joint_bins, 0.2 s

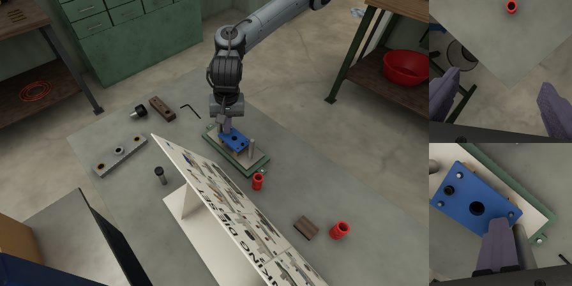R joints -24 -12 50 105 -47 -76 172, 160 -424 72, 0 0 -100, 8 -100 0, 0. L joints 94 11 -115 97 -58 -3 -107, 452 -9 308, 9 -13 -99, -97 20 -11, 94. Torso joints 671. Base. Camera 643 -398 627, -60 -9 -79, -8 100 -5

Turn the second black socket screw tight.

127 131 128 128 115 129 67 0 128 128 128 128 128 128 128 255 128 128 128 128
